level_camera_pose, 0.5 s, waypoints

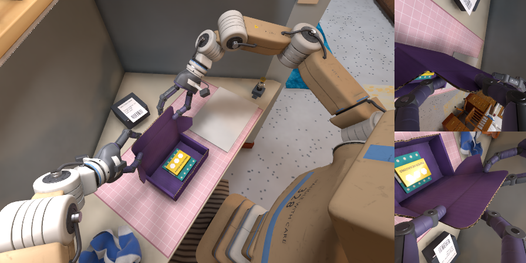R -91 494 358, -55 65 -53, -61 -74 -27, 43, tips 0 -30 146, 0 30 147. L -169 492 242, 30 64 71, 2 -74 67, 42, tips 0 30 146, 0 -29 146. Base. Camera 730, 0 86 51, 100 0 0
R477623339445565447439426473043t500500500i500500500 L458623311530564571502426567042t500500500i500500500 B500500500

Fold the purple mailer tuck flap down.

R486626333442566453470429437043t500500499 L466626304523566572548428550042
